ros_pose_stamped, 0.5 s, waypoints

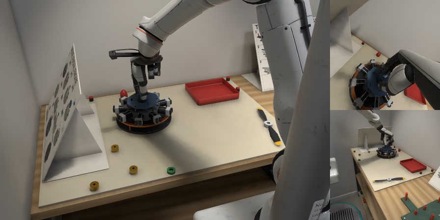R 699 179 124, 3 -2 -100, 100 -7 3, 29, tips 21 39 176, 33 90 178, 8 90 178, -14 61 80, -31 60 72. Base. Camera -248 370 628, 82 -24 -52, -29 -96 -2
pose: {position: {x: 0.6989, y: 0.1790, z: 0.1238}, orientation: {x: 0.730, y: 0.683, z: 0.003, w: 0.015}}
gripper: {position: 0.0292}
thumb: {thumb_x: 0.0215, thumb_y: 0.0393, thumb_z: 0.1762}
index: {index_x: 0.0332, index_y: 0.0896, index_z: 0.1780}
middle: {middle_x: 0.0084, middle_y: 0.0900, middle_z: 0.1776}
ring: {ring_x: -0.0144, ring_y: 0.0610, ring_z: 0.0795}
little: {little_x: -0.0314, little_y: 0.0598, little_z: 0.0721}
base: {forward: 0.0000, left: 0.0000, turn_left: 0.000}

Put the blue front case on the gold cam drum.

pose: {position: {x: 0.6987, y: 0.1790, z: 0.1099}, orientation: {x: 0.730, y: 0.683, z: 0.003, w: 0.015}}
gripper: {position: 0.0144}
thumb: {thumb_x: 0.0248, thumb_y: 0.0632, thumb_z: 0.1692}
index: {index_x: 0.0314, index_y: 0.0757, index_z: 0.1737}
middle: {middle_x: 0.0081, middle_y: 0.0809, middle_z: 0.1744}
ring: {ring_x: -0.0146, ring_y: 0.0615, ring_z: 0.0793}
little: {little_x: -0.0309, little_y: 0.0597, little_z: 0.0721}
